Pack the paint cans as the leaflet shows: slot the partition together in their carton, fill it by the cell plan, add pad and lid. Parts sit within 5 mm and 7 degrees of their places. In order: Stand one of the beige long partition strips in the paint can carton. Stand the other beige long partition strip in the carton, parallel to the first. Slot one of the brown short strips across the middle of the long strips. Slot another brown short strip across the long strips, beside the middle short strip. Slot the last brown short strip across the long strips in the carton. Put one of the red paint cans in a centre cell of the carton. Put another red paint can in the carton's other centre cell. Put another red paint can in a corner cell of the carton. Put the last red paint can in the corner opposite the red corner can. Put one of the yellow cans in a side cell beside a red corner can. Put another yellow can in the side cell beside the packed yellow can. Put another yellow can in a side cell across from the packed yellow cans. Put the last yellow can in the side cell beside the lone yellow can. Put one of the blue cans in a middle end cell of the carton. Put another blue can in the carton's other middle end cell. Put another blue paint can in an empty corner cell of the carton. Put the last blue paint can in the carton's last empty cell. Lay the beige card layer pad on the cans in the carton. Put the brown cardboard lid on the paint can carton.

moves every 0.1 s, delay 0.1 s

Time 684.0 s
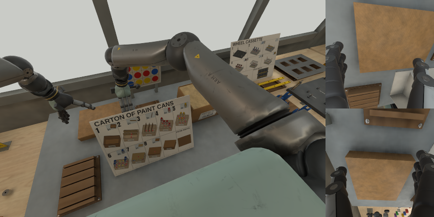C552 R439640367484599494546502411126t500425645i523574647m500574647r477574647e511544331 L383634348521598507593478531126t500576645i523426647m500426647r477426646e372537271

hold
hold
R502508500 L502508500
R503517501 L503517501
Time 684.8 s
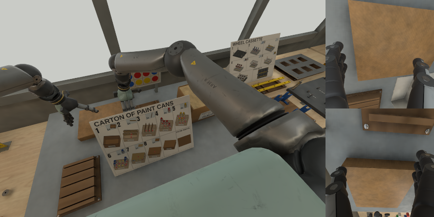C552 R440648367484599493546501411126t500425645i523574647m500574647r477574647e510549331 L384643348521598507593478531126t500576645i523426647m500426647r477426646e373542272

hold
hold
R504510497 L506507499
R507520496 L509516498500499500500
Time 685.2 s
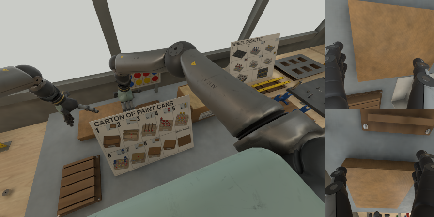C552 R440649367484598494546502411126t500425645i523574647m500574647r477574647e510550331 L384643349521598507593478531126t500576645i523426647m500426647r477426646e373542273

R506523496 L508519498
R503519498 L505517499
R499513497 L504514499
R497506497 L504510499
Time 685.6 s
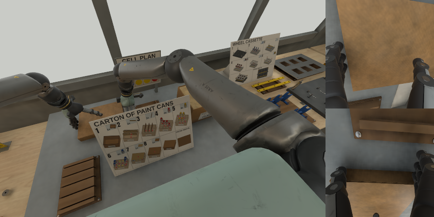C552 R441658366484599494546502411126t500425645i523574647m500574647r477574647e510555331 L386652348521598507592478532126t500576645i523426647m500426647r477426646e373547274

R495501496 L505506500
R496499497 L505502501
R498499498 L504499501
Li500501500
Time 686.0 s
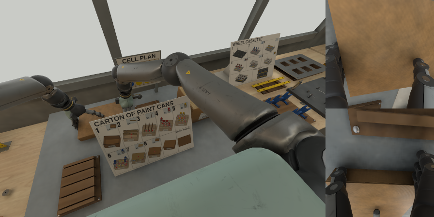C552 R439659366484599494546502411126t500425645i523574647m500574647r477574647e508557329 L388654349520598507592478532126t500576645i523425646m500425646r477425646e374549275

Li500502500
Rt500499499 Lr500502501
R501497497r500500499 L503496499i500503501
R501488497 L503487499m500503501
R502477498 L503476500i500503501
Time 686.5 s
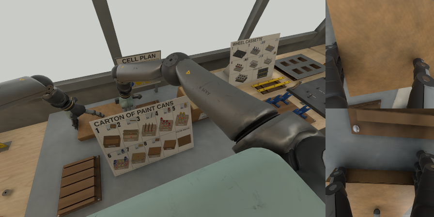C552 R439659365484599494546502411126t500424645i523574647m500574647r477574647e508557329 L388654348520598507592478532126t500576645i523425646m500424646r477425646e374549275

R507466500 L509466501i500503501m500503501r500503501
R514461501 L516460503i500503501m500503501
R523462504 L526461505r500503501
R531465506 L534464508
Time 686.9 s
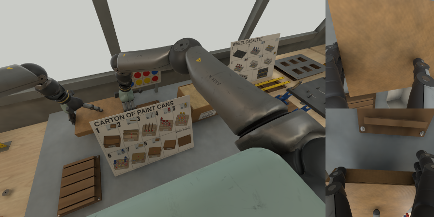C552 R443645366484599494546502411126t500424645i523574647m500574647r477574646e514548333 L392640349520598507592478532126t500576645i523426646m500426646r477425646e374542273

R536469507r500500501 L539469509r500503502
R538472508 L541472509m500503501
R539474507 L541474509
R539473507 L541474509
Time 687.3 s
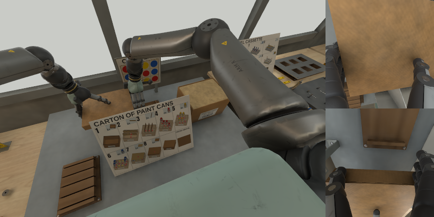C552 R458633370484599494546502411126t500424645i523574647m500574647r477574647e529538337 L407628353520598507592479532126t500576645i523426646m500426646r477425647e377535276

R539474508 L542474509i500503502r500503501
R539474508e530482499 L542474509
R539475508500499500500t500500501e529482497 L541474509
R538474508e528484496 L541474509r500503501
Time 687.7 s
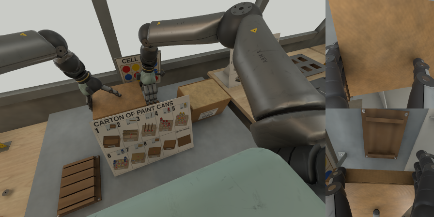C552 R475623374484598494546502411126t500424645i523574647m500574647r477574647e545531337 L423617357520598507592478532126t500576645i523426647m500426647r477426647e384530281

R537475507e525487496 L540475509
R534477506r500501499e522488495 L537477507i500502501
R527482504 L530481505
R520486503 L522485505
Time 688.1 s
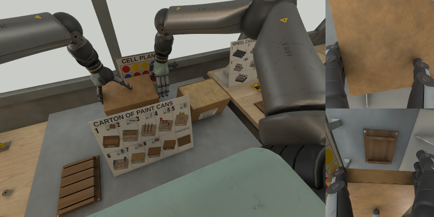C552 R490613377484598494546502411126t500424646i523574647m500574647r477574647e557524335 L439608360520598507592479532126t500576645i523426647m500427647r477426647e393525286

R509491501t500500499 L512492502i500503500
R502496499 Lm500501501r500502500
Rt500500499
Rt500500499
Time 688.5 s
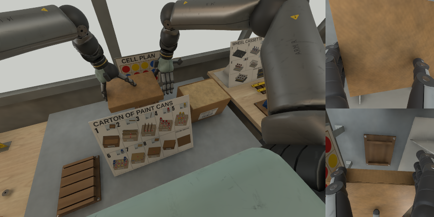C552 R494610378484598494546502411126t500425645i523574647m500574647r477574646e561522334 L443605361520598507592478532126t500576645i523427646m500426647r477426647e397524287

Li500502501
hold
Li500502501
Li500502501r500502501 B500499500
Lm500503501 B500497500
B500495500
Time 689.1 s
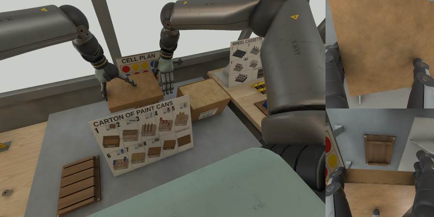C552 R494610378484599494546502411126t500425644i523574647m500574647r477574646e562522334 L443605361521598507592478532126t500576645i523426646m500425647r477426646e398524288

B500494500
Rt500500501r500500501 B500492500
B500491500
B500491500
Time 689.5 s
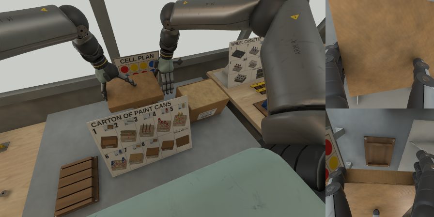C552 R494610378484599494546502411126t500424644i523574647m500574647r477574646e562522334 L443605361521598507592478532126t500576645i523426647m500426647r477426646e398524288

B500491500
Lr500502502 B500490500
B500489500
B500490500
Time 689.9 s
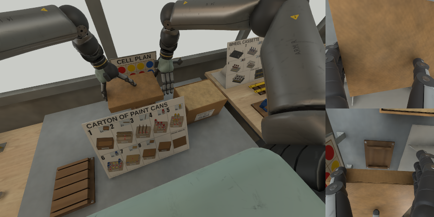C552 R494610378484599494546502411126t500424645i523574647m500574647r477574647e562522334 L443605361521598507592478532126t500576645i523426646m500426647r477426646e398524288

Rr500499499 Lr500503501 B500490500
Li500501501m500502500 B500491500
B500492500
B500493500
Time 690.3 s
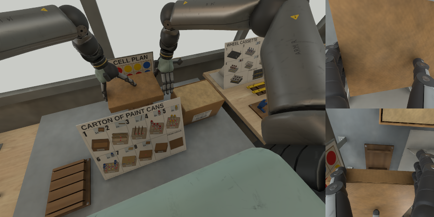C552 R494611378484599494546502411126t500424645i523574647m500574647r477573647e561522334 L443605361521598507592478532126t500576645i523426647m500426647r477426647e397524287

Li500502501r500503501 B500495500
Lm500502501 B500496500
hold
Lr500503500
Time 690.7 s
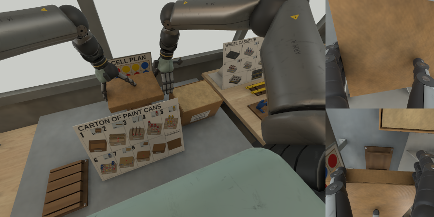C552 R494611378484599494546502411126t500424645i523574647m500574647r477574646e561522334 L443605361521598507592478532126t500576645i523426647m500426646r477426647e397524287

Rr500500501 B500499500
B500497500
B500496501
B500495500
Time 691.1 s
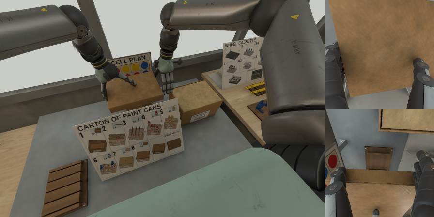C552 R494610378484599494546502411126t500424645i523574647m500574647r477574647e562522334 L443605361521598507592478532126t500576645i523426647m500426646r477427646e398524288

Lr500502501 B500493500
Lm500501501 B500492500
Rt500500499 Li500503500 B500491500
Rr500500499 B500490500
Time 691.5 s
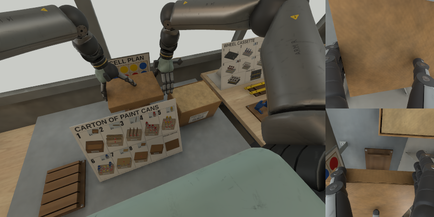C552 R494610378484599494546502411126t500424645i523574647m500574647r477574647e561522334 L443605361521598507592478532126t500576645i523426647m500426646r477426646e398524288

Rt500500499 Lm500502501 B500490500
Lr500502502 B500490500
Li500502501 B500490500
B500490500
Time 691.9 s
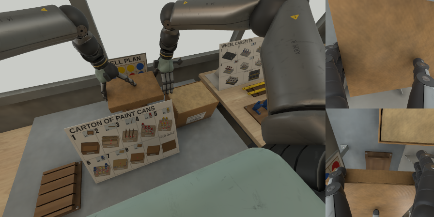C552 R494610378484599494546502411126t500424644i523574647m500574647r477574646e561522334 L443605361521598507592478532126t500576645i523426646m500426647r477426646e397524287

Rt500500501 B501491500
Rr500500501 Li500502501r500503501 B501491500
Rt500501501 Lm500503501 B500492500
Lr500503501 B500494500
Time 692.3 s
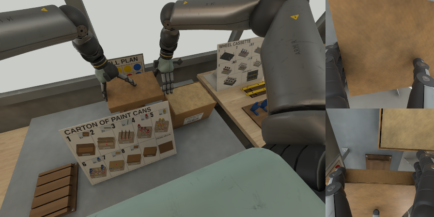C552 R494610378484599494546502411126t500424645i523574647m500574647r477574646e561522334 L443605361521598507592478532126t500576645i523426646m500426647r477425647e397524288

L501498498 B500496500
B500497500
hold
Lr500503500 B500499500
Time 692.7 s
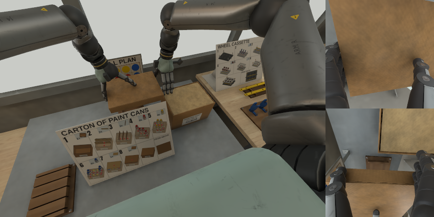C552 R494610378484599494546502411126t500425645i523574647m500574647r477574647e561522334 L443605361521598507592478532126t500576645i523426646m500426647r477426647e397523287

Rr500499500 Li500501501 B500498500
B500497500
B500495500
Lm500502500 B500494500
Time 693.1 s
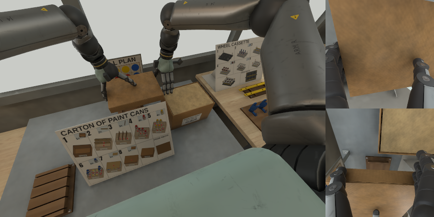C552 R494610378484599494546502411126t500425645i523574647m500574647r477574647e562522334 L443605361521598507592478532126t500576645i523426647m500426647r477426646e398523288

B500492500
B500491500
Li500502501r500502501 B500490500
Lm500502501 B500491500
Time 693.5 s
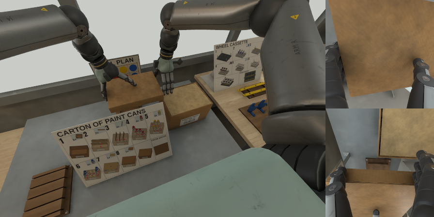C552 R494610378484599494546502411126t500425645i523574647m500574647r477574647e562522334 L443605361521598507592478532126t500576645i523426647m500426646r477426646e398523288

Lr500502502 B500490500
Rt500499500 B500490500
Li500503501 B500490500
B500490500
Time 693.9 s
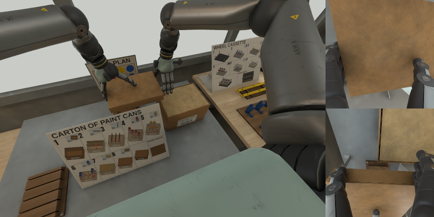C552 R494610378484599494546502411126t500424645i523574647m500574647r477574647e561522334 L443605361521598507592478532126t500576645i523425647m500426646r477425647e398523288

Lr500503501 B500491500
Rt500501500 B500492500
Lr500503501 B500493500
B500495501
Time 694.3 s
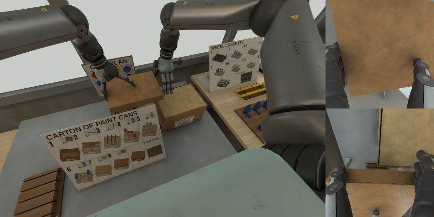C552 R494611378484599494546502411126t500424645i523574647m500574647r477574647e561522334 L443605361521598507592478532126t500576645i523426647m500426646r477426647e397523287

B500497500
hold
B500499500
Lm500501501r500503500 B500498500
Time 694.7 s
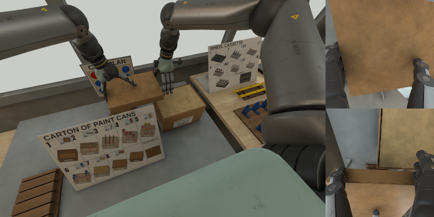C552 R494611378484599494546502411126t500424645i523574647m500574647r477574647e561522334 L443605361521598507592478532126t500576645i523426647m500426646r477426647e397523287

Li500502500 B500496500
B500494500
Lm500502501 B500492500
B500490500
